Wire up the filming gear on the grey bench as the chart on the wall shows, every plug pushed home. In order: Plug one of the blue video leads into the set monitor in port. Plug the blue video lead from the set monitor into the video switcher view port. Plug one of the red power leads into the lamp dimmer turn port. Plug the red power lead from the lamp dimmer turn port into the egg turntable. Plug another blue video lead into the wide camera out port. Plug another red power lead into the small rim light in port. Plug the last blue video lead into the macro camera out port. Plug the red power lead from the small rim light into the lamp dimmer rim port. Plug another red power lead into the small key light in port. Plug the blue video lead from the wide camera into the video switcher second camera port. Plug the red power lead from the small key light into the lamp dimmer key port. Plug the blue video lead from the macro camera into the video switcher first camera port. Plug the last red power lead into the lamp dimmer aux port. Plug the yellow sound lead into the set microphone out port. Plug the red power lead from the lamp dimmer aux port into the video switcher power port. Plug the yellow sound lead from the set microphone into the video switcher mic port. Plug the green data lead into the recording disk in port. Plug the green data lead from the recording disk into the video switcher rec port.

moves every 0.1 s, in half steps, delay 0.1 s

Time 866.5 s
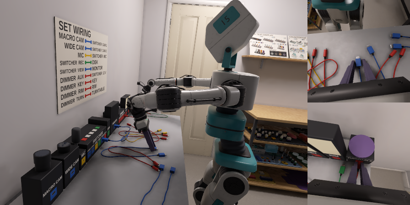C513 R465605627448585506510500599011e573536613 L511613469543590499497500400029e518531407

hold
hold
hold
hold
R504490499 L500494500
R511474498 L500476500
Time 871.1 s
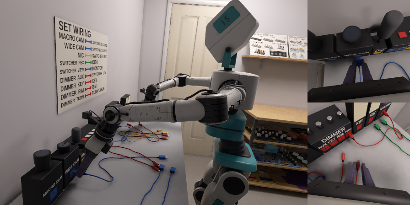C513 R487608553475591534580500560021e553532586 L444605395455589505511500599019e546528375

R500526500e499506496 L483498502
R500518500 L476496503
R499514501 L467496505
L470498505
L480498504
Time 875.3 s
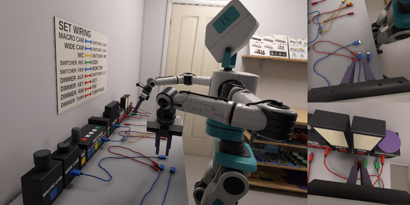C513 R471604602458591505510500599012e573532613 L521592421505594534598501483028e583530362

L560526516500518497500e531506499
L537522512
L517514507500502500500
L507506502
hold
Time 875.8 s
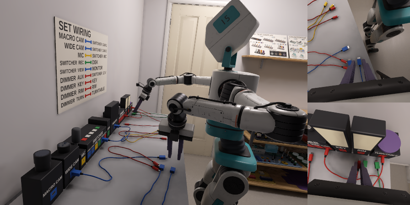C513 R471604602458591505510500599012e573531613 L533597425510594533596500471028e590530362

hold
hold
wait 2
L497500500
hold
hold
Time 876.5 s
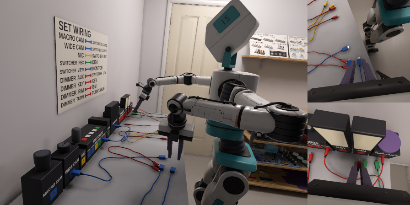C513 R471604602458591505510500599012e572531613 L533597425510594533596500471028e590530362

hold
R488500505500500503500 L500512500
R477500507500500506500 L500524500
R477502504 L499534499
R481500503501500501500 L500542497
R484500503 L500546497
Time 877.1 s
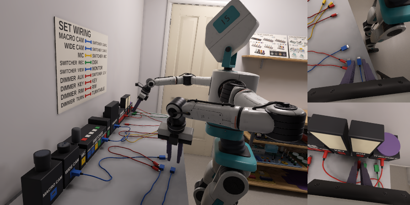C513 R468605603456590504510500599012e571532611 L532601424510594533596500471028e589530362

R486500502 L501544499
R486500502 L500534500
R484498500 L500524500
R476496503 L499518499
R467496502 L497514500
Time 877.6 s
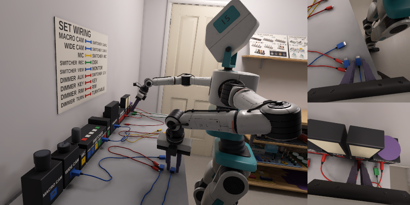C513 R464605604457590505510500599012e567533607 L533612424510594533596500471028e587529362

R470498502 L497508500e500504500
R480498502501500507500 Le501510501
R493498501
R503498500
R504498499
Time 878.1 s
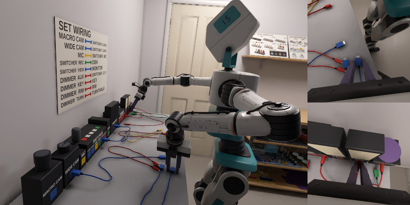C513 R463605604457590505510500599012e566534605 L533613424510594533596500471028e586530362

hold
R504498499 L497504500500500500503
hold
L497504500500500500503
hold
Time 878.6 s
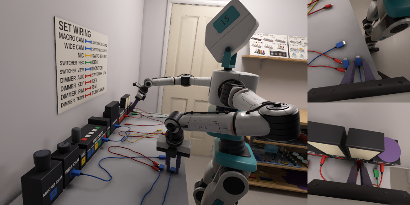C513 R463605604455589505510500599012e567534607 L533613424511594533596499471029e586530362

hold
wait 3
R504498499500500497510 L497504500500498503471
hold
L503504500500500500500
R504498499500500500500
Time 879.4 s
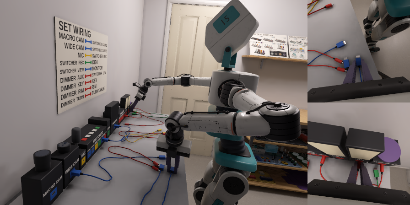C513 R463605604456590505510500599015e567534607 L532613424509594533596500472019e586530362

R504492499 L503496500
R508478501 L503480500
R512462484500498500500 L495452497500496500500
R514450456500496497500e502464506 L484426490500490500500
R512454426500492494500 L467418478501480499500
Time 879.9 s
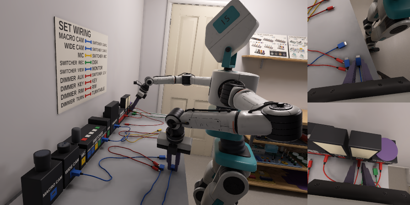C513 R465600603456589505510500600022e569532609 L532608424509594533596500473019e588530362

R503470404499490493500 L448428463501468499500
R497486394498488491500 L436440455501458499500
R494492391499488490500 L429450453500454500500
R494492391501488492500 L427456450500454500500
R495494392499488493500e462488445 L425464446500452500500e486498499
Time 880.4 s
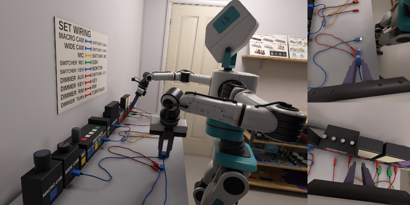C513 R466592577461592500500500600022e562526602 L518589414499594535600500504019e588530362

R496504399500492494500 L425470446499450501500e474498501
R498518411500494497500 L424476447497450500500e472498501
R499526432499496499500 L424484444497450500500
R497522457499498499500 L423490443499450501500
R500516476 L423502443500450503500
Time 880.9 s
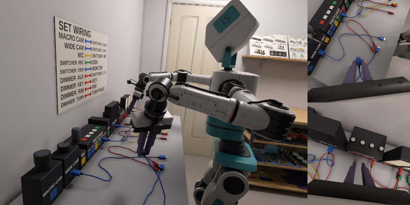C513 R465594553466594498493500600022e554526588 L499582401485594531589499545019e580529363

L423510443499450501500
L424518441499450501500
L426524443499450501500
L427532442499450501500
L428538443499452501500
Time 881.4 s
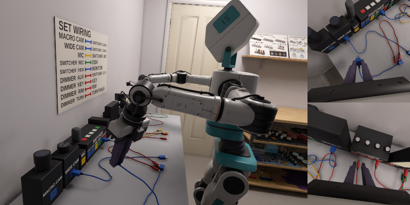C513 R465597549466594497493500600022e553527587 L476585383472594520555499584019e570527364

L428544446499454501500
L430548447499456501500
L430552457499464501500
L432554475499476501500
L444548488496486501500
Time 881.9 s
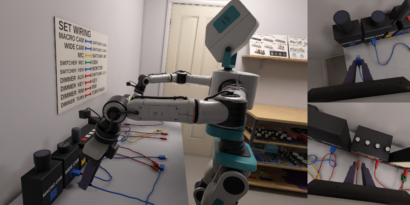C513 R465597549466594497493500600022e553527587 L457597369467594507516499599019e554527370

L462536499
L480522502499500501500
L493510501
hold
hold
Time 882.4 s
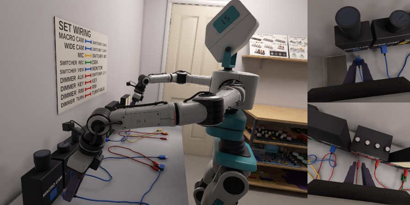C513 R465597549466594497493500600022e553527587 L447605368466594503510500599019e544529376

hold
hold
R500512500 L489500499501500501500
R500524500 L479500500503500503500e484494512
R500536500 L477500501
R499542501 L482498500
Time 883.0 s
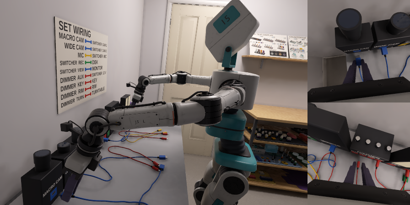C513 R465599549466594497493500600022e553529586 L446605368465594504510499599019e542529378

R500546500 L486500502
R500544500 L486500502
R500536500 L486500502
R500526500 L484498500
R499518499 L476496503500500503500
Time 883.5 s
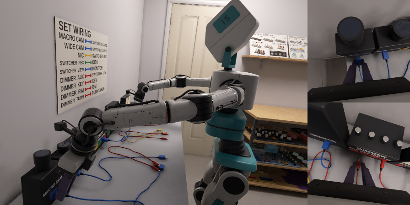C513 R465610549466594498493500600022e553535585 L441605368465594505510499599019e537529381

R499512499 L469496504
R499508501 L470496505
hold
L491498502
L501498501
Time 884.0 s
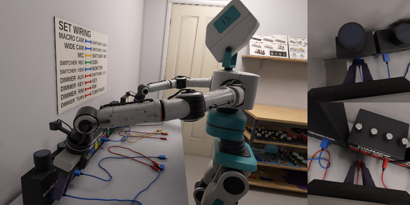C513 R465613549466594497492500600021e553537585 L439605369467594505510499599019e532530386

L504498502
R499504501 L504498502
hold
hold
L500500500500500500500
hold
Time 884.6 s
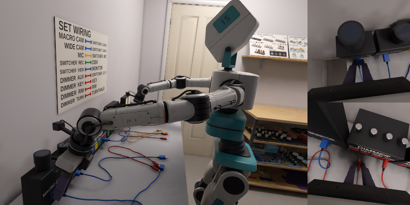C513 R465613549466594497493500600021e553536585 L439605369464593504510499599019e536530382

hold
hold
R499504501500500500479 L500500500500500500510
L500500500500500500509
hold
hold
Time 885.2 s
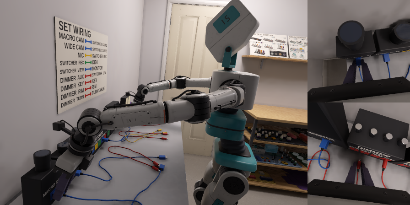C513 R465613549466594498493500600012e553536584 L439605369464593504510499600019e536530382

hold
L500500500
R500498500 L503494500
R500482500 L510478499
R501466510500504500500 L518462511500504497500
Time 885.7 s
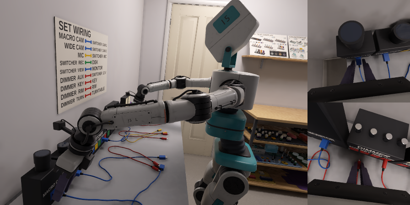C513 R465613549466594498493500600011e553536585 L440604368464593504510500600028e536530382

R508456533500516500500 L523452538500514497500
R511464546500524500500 L523456568499524496500
R510482542500522500500 L521472591500532494500
R507494529500514500500 L516488603499536493500
L515496604498538494500
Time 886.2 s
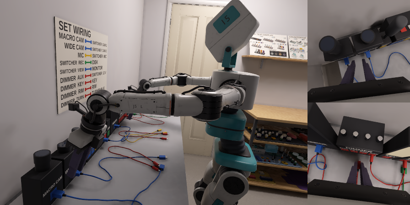C513 R467605557466594503508500600011e555532590 L446594385468594510529499596028e542526377

R500500503500502500500 L513494606498538494500e484492515
L515496604498538494500e479490519
L513496606499538496500e473492521
L515496607498536494500
L515494604498536494500
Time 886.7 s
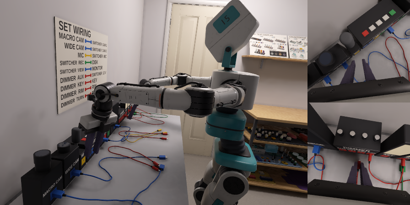C513 R467605558466594503510500600011e556532591 L449593414478596517561500579028e537525381

L513496603496538496500
L513496603496536496500
L515498604496536496500e462494544
L514504600497532497500e463494546
L513516590499524499500e468500542
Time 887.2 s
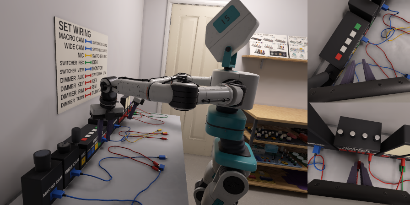C513 R467605558466594503510500600011e556532591 L453592442488598519585500553028e528524391

L511524573499516499500e477506534
L508524549e484502525
L504520526e494504511
L501508510
hold
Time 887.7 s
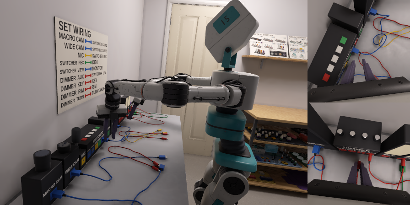C513 R467605558466594503510500600011e556532591 L456597457491598518589500545028e522524399

hold
L500500500
R496502501 L500504500500500500488
R486502505501500504500 L500514500500498500500
R477500507501500507500 L500526500500496500500
R478500506 L500538500500496500500
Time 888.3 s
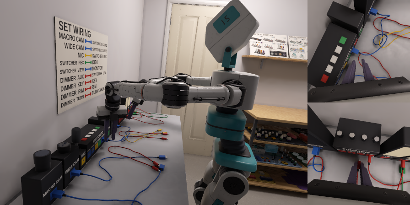C513 R465605559464593504510500600011e555532591 L456599457491598519589500546016e522525400

R481500503 L499544499500496500500
R484500500 L499546499500494500500
R484498500 L500542500
R486498502 L500532500
R483498502 L499522499
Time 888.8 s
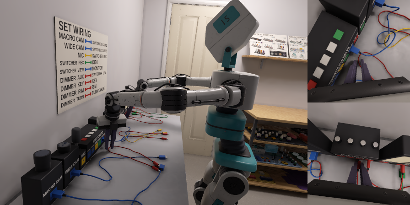C513 R460605560464593504510500600011e554533587 L456611457490598518587499549016e521529400

R473496503500500503500 L499516499
R469496504 L500512500
R471496504
R486496502
R497498500e504490520 L497504500500500500500
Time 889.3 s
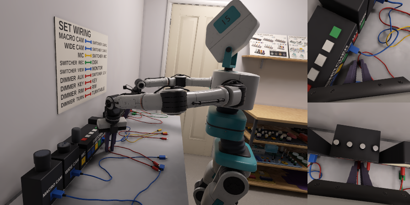C513 R458605560466594504510500600011e552534581 L456614457490598518587500549016e521531401

R504498499
R507498499
hold
L497504500
R506496500
R500500500500500500500
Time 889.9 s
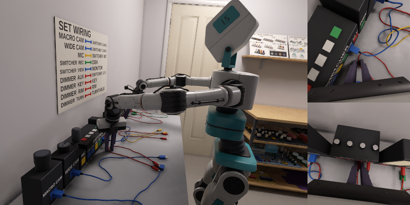C513 R458605560462592504510500600011e553533585 L456614457490598518587499549015e521531401

hold
L499504501
hold
R500500500500500500500
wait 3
R500500500500500500510 L499504501500500500484
hold
hold
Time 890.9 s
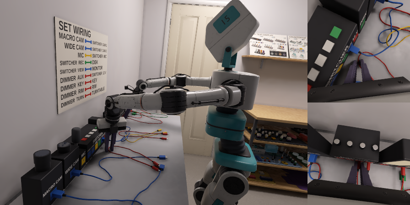C513 R458605560462592503510500600011e553533585 L456614457490598518587500550016e521531401

hold
R500498500 L500502503
R507484499500500497500 L501488499
R518466500 L506468495496500498500
R544452514500502500500 L522440483484500490500
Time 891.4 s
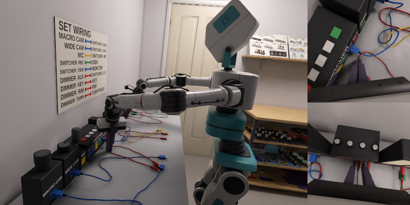C513 R459604560463593503510500600021e553532586 L456613457490598518587500549002e521531401

R569446530 L541418471471500483500
R589458547499504499500 L548398473474500486500
R600472556499504499500e571474592 L545384479485500492500e512448487
R604480560500504497500e580478587 L547378480e520448477
R605484562500504497500e586486579 L554380482e524452473
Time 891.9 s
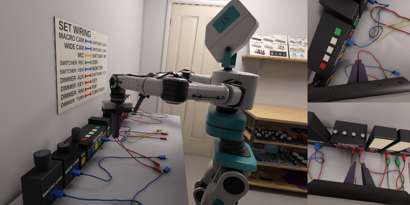C513 R478592569462592504512500599021e567524607 L465589451498600501587501550002e522520400

R607486563500506497500e592490571 L571398477500496497500
R607486563500506497500 L590416472500494497500
R605484562500504497500 L596424466503490500500
R604484560499504499500 L588420470505486506500
R597488558499504499500 L559404482509482510500
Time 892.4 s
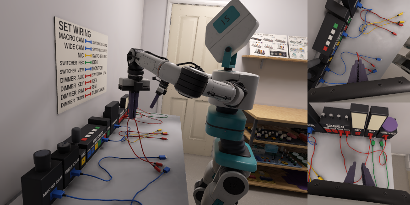C513 R507587586462592507517500599021e593522626 L485562444498600501584501554002e533512387

R585490551500504497500 L530388495513478515500
R561492536 L514378509513476515500
R540494524500502497500 L510376523513476515500e502452514
R520498514 L509380540513476512500
L507390553514478509500e489436539
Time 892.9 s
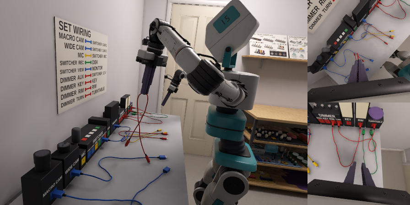C513 R526584597462592507519500598021e616523632 L494535443484598510573505568002e540505383

L504420565512478505500e493438541
L504454577514476504500e492450539
L504480592514476501500e483462544
R500500500 L503496606513476497500e475466554
L503504618515476492500e472468565
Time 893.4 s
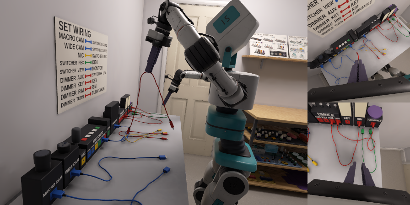C513 R527584598463593508520500598021e616523632 L496513463474595517553499585002e537491394

L505506624515478490500e473470572
L506506625513478491500e474472579
L505506626513478491500e476474585
L506506628512478489500e480476592
L505506626512478489500e485480598
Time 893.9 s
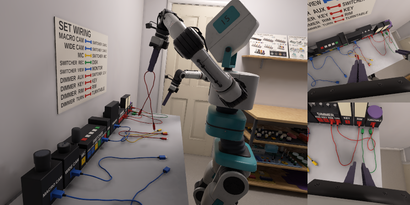C513 R527584598463593508520500598021e616523632 L498514497478595523533485593002e530482416

L505504626510478491500e491486601
L505504624509480492500e491498607
L504506614508480491500e497502602
L504508598508482491500e505504587
L503504558506490495500
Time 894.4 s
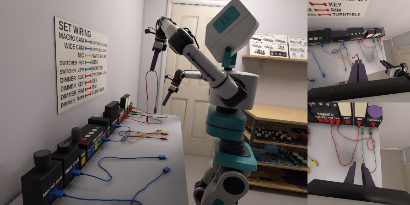C513 R527584598463593508520500598021e616523632 L500516531483595525511476597002e527479445

L500500518
L497498500
hold
hold
hold
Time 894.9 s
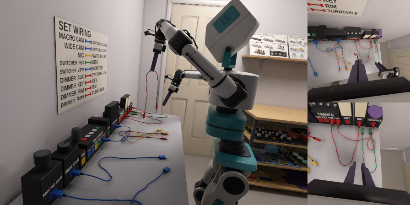C513 R527584598463593507520500598021e616523632 L500516538484595527506473596002e528479452

hold
L502524509497494497500
L506552519495488491500
L506580519494488490500
L505596506495492491500e479530500
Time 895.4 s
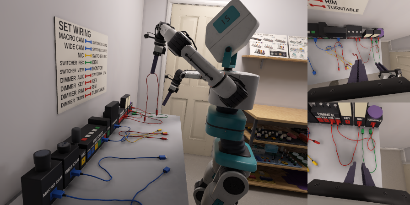C513 R527584598463593507520500598021e616523632 L501522540486596525501475597002e527481454

L506600473493494493500e476528476
L506596444488496492500e474530459
L508594424484498490500e473532452
L507594414484498490500e476530446
L507594408485500492500e481532442
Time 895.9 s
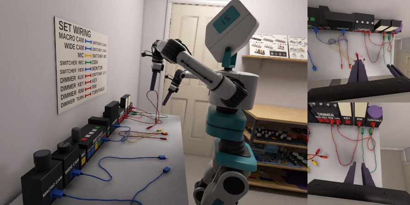C513 R527584598463593507520500598021e616523632 L502549531492599515494485599002e520490447

L507594408485500492500e485534441
L507596408488500492500e487536440
L507596408489500494500e490536437
L507596408492500497500e496536435
L507594411495500497500
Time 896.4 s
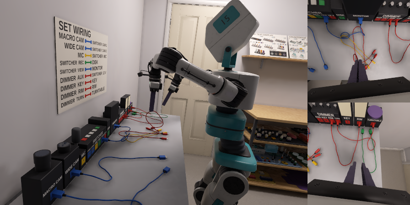C513 R527584598463593507520500598021e616523632 L504575506499600503493497600002e516499430

L507594411
L505594412
L505588421
L506576434
L504556454e511520467
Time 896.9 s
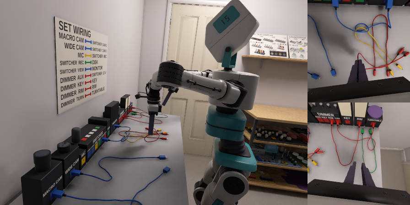C513 R527584598463593507520500598021e616523632 L506601482500600501493499600002e518512411

L503536470
L501518486
hold
hold
hold
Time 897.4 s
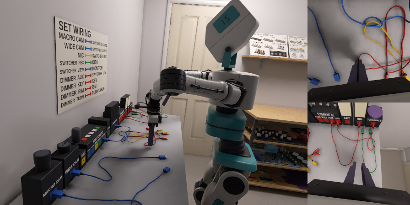C513 R527584598463593507520500598021e616523632 L507610474500600500493500600002e519515405

hold
hold
hold
hold
L501500501500500500519
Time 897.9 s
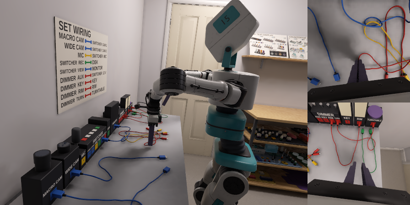C513 R527584598463593507520500598021e616523632 L506610474500600500493500600002e519515406

hold
L500500500
hold
hold
hold
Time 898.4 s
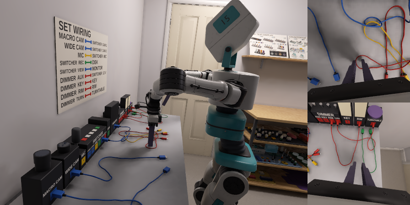C513 R527584598463593507520500598021e616523632 L507610475500600500493500600021e519515406

R498500494500504500500 L500490500
R494502484500510500500 L500474500
R488504468500522500500 L500460497500510503500
R482506449500536500500e426484485 L505452490498530504500
R477508435499544499500 L504458486500548506500
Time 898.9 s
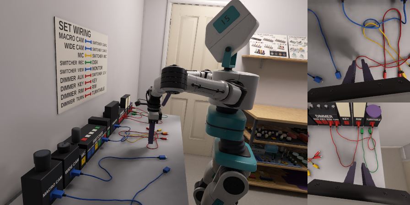C513 R526585594464593511528500596021e611523631 L507605474499600500496500600021e520513404

R476508428499548499500 L504476483502560509500
R475508426499550499500 L507492481502566509500e522500465
R476508425499550499500 L508498482502566509500e524502463
R476510425499548499500 L507500483505566509500e528506459
R476510425500548500500 L508498485507566507500
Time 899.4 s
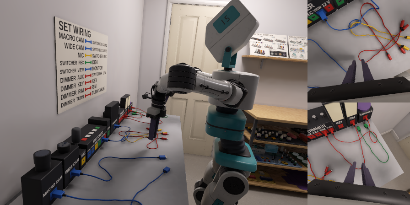C513 R519587575474593524567500574021e581520619 L508599470492600504549500587021e526512396

R476508425499550501500 L510498484505568506500
R476508425497550500500 L510498484507568505500
R477510422497548500500e436508415 L511498485508566503500
R477512419499546501500e442506407 L512498484510566505500
R478518424499540501500 L512500484508568503500e536516463
